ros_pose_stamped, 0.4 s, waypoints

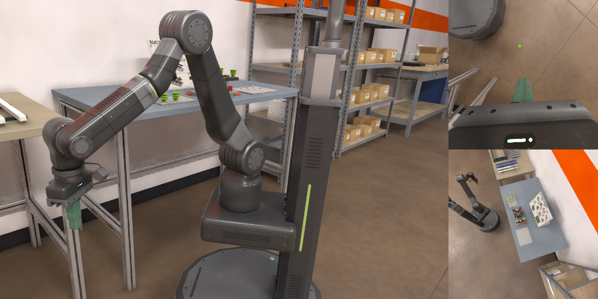R 428 372 706, 0 1 -100, 2 100 1, 0. Base. Camera -16 1001 1153, 13 -94 -33, -99 -15 5
pose: {position: {x: 0.4284, y: 0.3717, z: 0.7057}, orientation: {x: -0.008, y: -1.000, z: -0.003, w: 0.000}}
gripper: {position: 0.0000}
base: {forward: 0.0000, left: 0.0000, turn_left: 0.000}

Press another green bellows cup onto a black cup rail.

pose: {position: {x: 0.4282, y: 0.3715, z: 0.6671}, orientation: {x: -0.009, y: -1.000, z: -0.003, w: 0.000}}
base: {forward: 0.0000, left: 0.0003, turn_left: 0.000}
